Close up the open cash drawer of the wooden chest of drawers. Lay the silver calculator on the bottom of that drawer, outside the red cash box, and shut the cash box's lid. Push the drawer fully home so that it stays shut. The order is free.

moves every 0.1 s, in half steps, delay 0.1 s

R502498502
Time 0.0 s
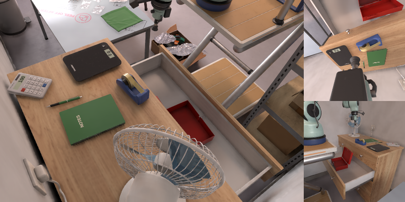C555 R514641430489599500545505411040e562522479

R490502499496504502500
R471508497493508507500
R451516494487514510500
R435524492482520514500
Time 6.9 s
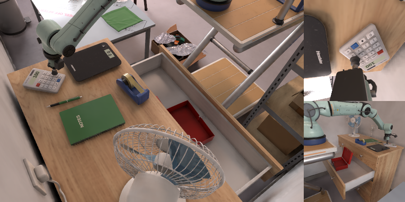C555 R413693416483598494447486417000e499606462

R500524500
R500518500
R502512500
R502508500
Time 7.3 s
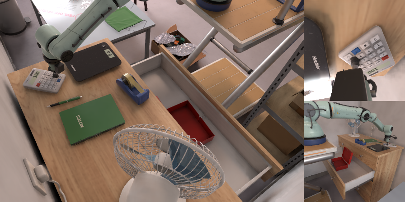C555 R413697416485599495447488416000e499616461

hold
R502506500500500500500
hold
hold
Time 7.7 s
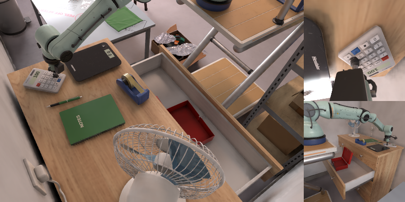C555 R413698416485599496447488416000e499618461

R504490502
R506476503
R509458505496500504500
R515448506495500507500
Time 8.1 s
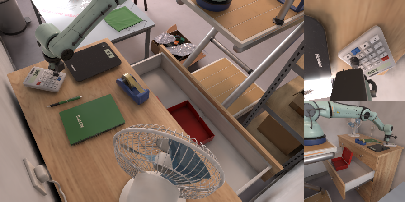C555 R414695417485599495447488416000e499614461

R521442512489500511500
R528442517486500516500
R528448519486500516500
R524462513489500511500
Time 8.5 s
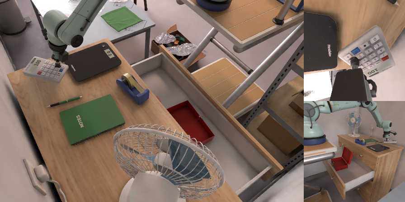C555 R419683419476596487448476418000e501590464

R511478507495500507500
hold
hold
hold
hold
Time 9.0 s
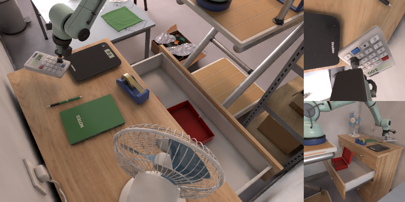C555 R421680421472595484449471419000e504580465

R502498502
R515496504496500504500
R535490510493502507500
R562486517489504509500
R585484524487506512500
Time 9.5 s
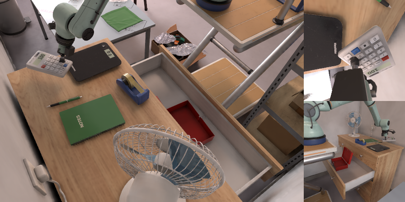C555 R424679422470594482450468420000e506576465

R598484529485506512500
R604484530485506512500
R604486532487508510500
R604488532489508505500
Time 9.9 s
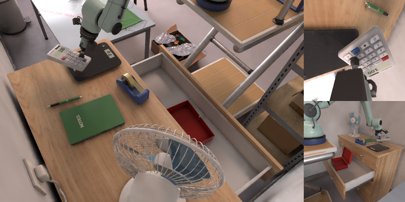C555 R444676427461588474450455426000e520560460

R604492530490508501500e550458494
R606496530492508499500e544462499
R606498530493508495500e542466499
R606498528493508493500e538470502
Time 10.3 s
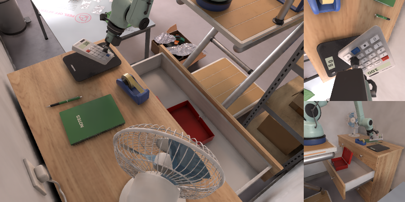C555 R467675434457585469446448433000e533550457

R604500530493508493500e533474504
R602504530495508491500e529478503
R602514530497510488500e524488497
R602524530499510490500e517500488
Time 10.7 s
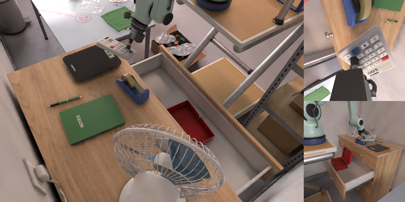C555 R490675440460586468439449440000e540544457

R596538531501508490500e507516475
R588550530503508490500
R578564529503508490500
R568578526505508489500
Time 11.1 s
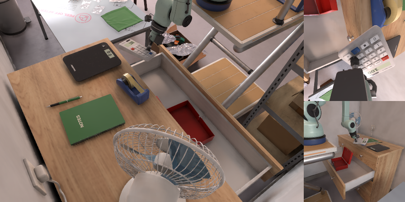C555 R511683446465589471431454444000e543547452

R555588526509508491500
R543594521509506493500
R535598520511506493500
R528600519511506493500e477608456
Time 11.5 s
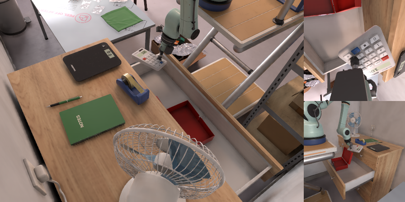C555 R524703452470593478425462446000e538567439

R526600517511506493500
R526600517511506493500
R526602517511506493500
R524602519511506493500
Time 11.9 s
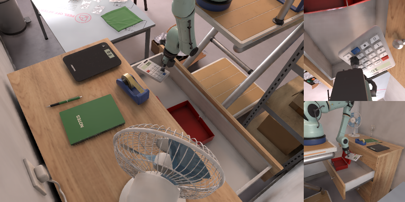C555 R529723455474596486421471447000e534591430

R526600519511504493500e502604484
R526600517511504493500
R524598517509506495500
R524596515509506495500
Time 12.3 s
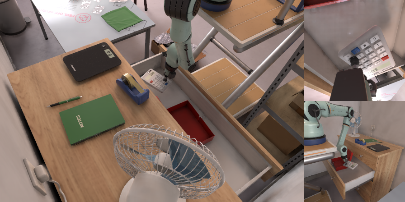C555 R535749459481598497417482448000e535614426

R520588512507504495500
R511578509504502498500e513576505
R505566505e507564509
R502554502500500500500e509552507
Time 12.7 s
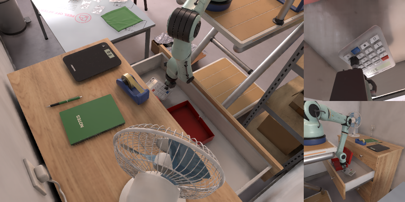C555 R539769462484599502414488450000e539634426

R502538500e511538505
R500524500e506524503
R500512500e504514502
R500504502e502506500
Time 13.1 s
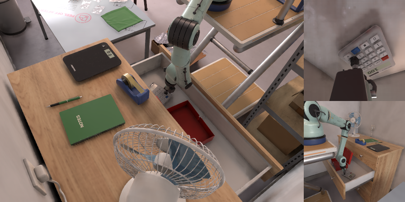C555 R539779462485599503414488450000e541643427

R502502502500500500530e504504500
Re504504500
hold
R500502502500500502500
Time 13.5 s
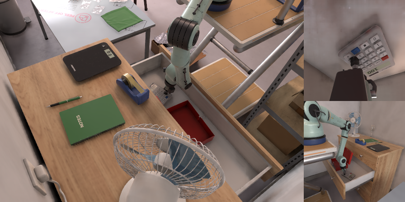C555 R539779462485599502414488450000e541643428

hold
hold
hold
hold
R505476495498500498500
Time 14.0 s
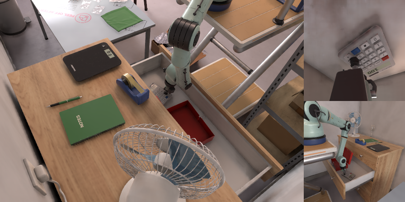C555 R539779462484599503414488450040e541644427

R511448491494498497500
R516424482487498495500e458430505
R525414473485498494500e455418509
R543426455481496492500e470430505
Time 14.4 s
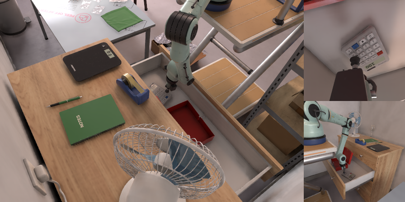C555 R541770459487599498414487450040e536634428

R559450437479494490500e488456501
R568476428479496490500e502482498
R571494421477496491500
R573502421477496491500
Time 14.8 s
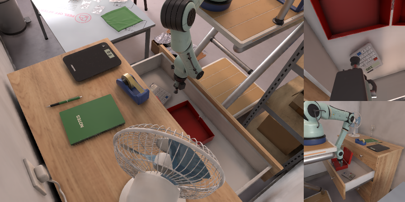C555 R553758446493598483415485449040e533623428

R573504421479496490500
R575504421479496490500e519520492
R573504421479496490500e517522494
R572504425479496490500e519524494
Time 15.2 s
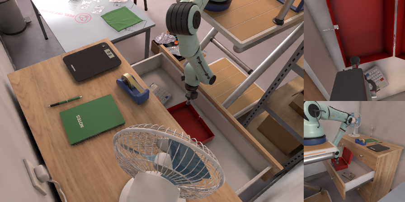C555 R569759428500594467416483449040e538627425

R566502428479496492500e521524493
R552500444483496494500e517520494
R538500461489498495500e512514497
R520500482494498497500
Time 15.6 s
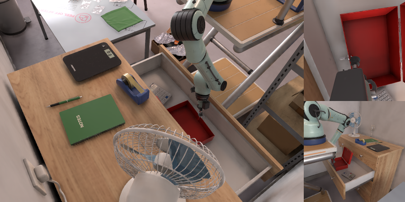C555 R582760413507588454416480449040e543631424

hold
R500498502
hold
hold
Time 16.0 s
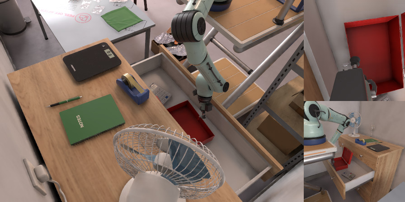C555 R585761410509587452416480449040e543632424

hold
hold
R498500504
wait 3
R500510500
R502522498
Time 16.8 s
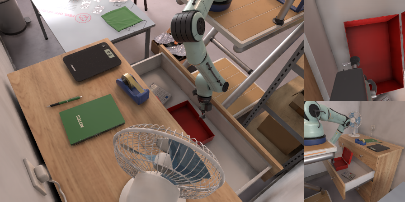C555 R584761411509587452416480449040e543633424

R502526498
R500524500
R497514506
R495502511
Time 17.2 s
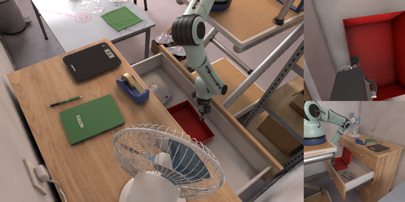C555 R584766410509587452416480449040e544638424

R494498515
R494498515
R494498515
R494498515
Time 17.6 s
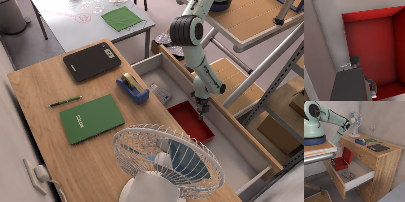C555 R583767413509587451416480449040e543638425

R495498511
hold
hold
hold
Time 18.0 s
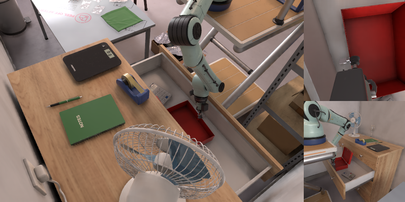C555 R582767415509587452416480449040e541639426

R500476498
R497454492500500502500e495458493
R484436480498500504500e493436491
R468426468497500508500e495422491
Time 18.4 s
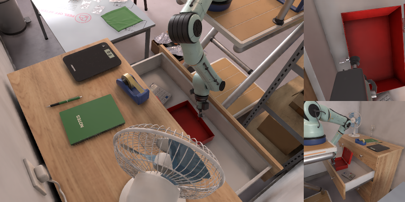C555 R582762414508587452416480449040e541634425

R457424459497502510500
R450426455497502510500
R448426454495500511500
R446426456495500513500
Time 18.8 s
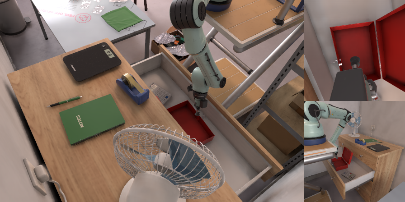C555 R573746405502586450417473450040e540616424

R446426456495500513500e505418505
R448426454495500511500e503422510
R444430452495502511500e507428511
R440438453497502512500e511438509
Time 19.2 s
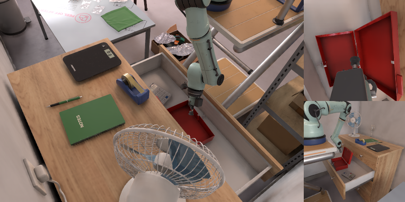C555 R560730395494584447420464451040e541598425

R436456451497500510500e507458507
R434476451497500508500e501482506
R445492460
R461502474498500502500
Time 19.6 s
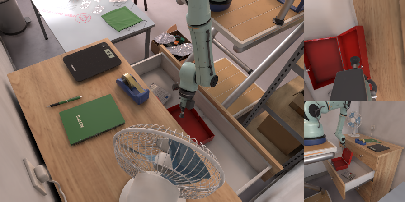C555 R546721384488583445423457453040e542588427

R480502488498500502500
hold
hold
R500498502
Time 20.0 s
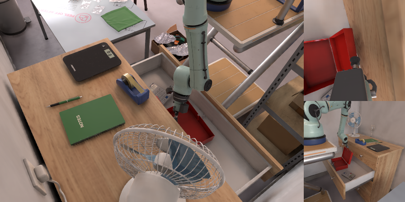C555 R541721381487582444424456453040e542589427

R500500502
R498508498
R493518495
R494520497
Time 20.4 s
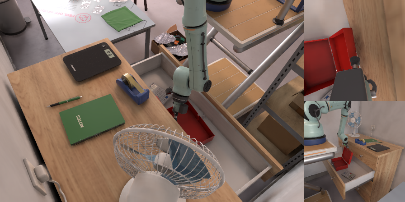C555 R540723380487582444424456453040e541590427

R496518498
R500516498
R504514504
R522504514
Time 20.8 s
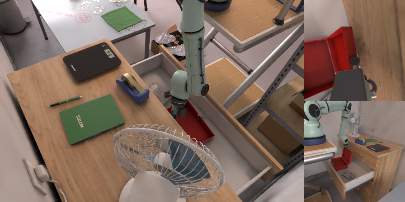C555 R539727379486582444424456453040e541595426

R537494522502500498500
R552492528502498498500
R556496532502498498500e511496495
R558500531502498498500e511500495
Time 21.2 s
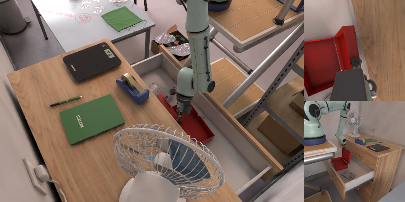C555 R547726384488583445423457452040e543594425

R556504532502498498500e513506492
R556508532502498496500
R554514534502498496500
R554518532502498496500
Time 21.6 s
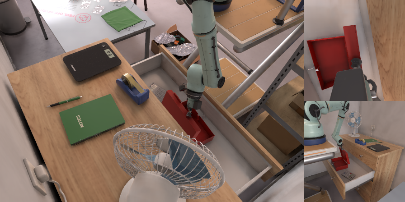C555 R559727390490583446423459451040e546594424

R554520530502498496500
R552524530502498496500
R550528528504498496500e511536491
R545532527
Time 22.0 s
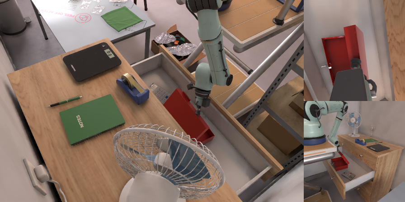C555 R571732396494585447423462449040e549599421

R543534527502496496500
R541538525502496496500
R539542522502498496500
R534548518502498496500
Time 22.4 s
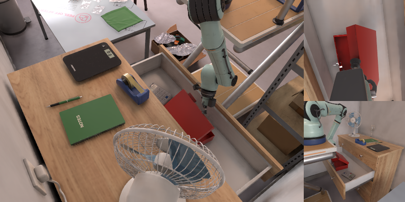C555 R580739402497586448423465447040e552607419

R528550517502498496500e504558498
R526552517502498496500e502558500
R524552515502496496500e506556501
R520548512502496496500e506550501
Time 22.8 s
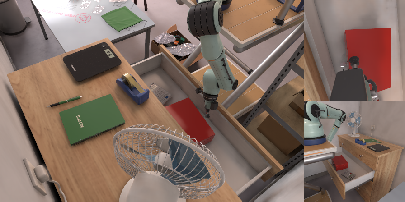C555 R587751405501586450422469445040e554620418

R513540509502498498500e504540504
R509522505
hold
hold
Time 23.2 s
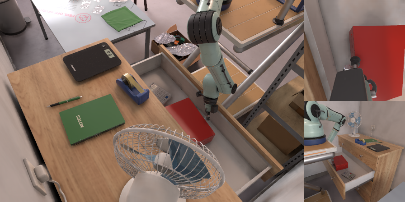C555 R589758406502587450423470444040e556628418

R500498502
R500498504502500500500
R503498510510500499500
R508498517518500500500
R509500529526498499500
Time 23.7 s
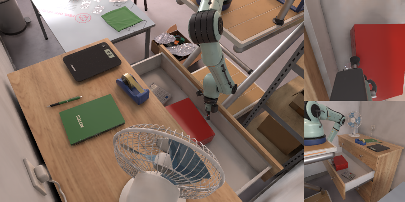C555 R590758408503589455423474442040e556627418

R506506538532498500500
R495516543536498500500
R487526544538498500500
R483528542536498500500
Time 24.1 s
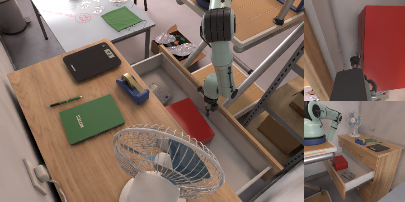C555 R589761416504597478423489437040e566623415

R484528536532498500500
R487528526522498499500
R494530515512500501500
R497530506506500501500
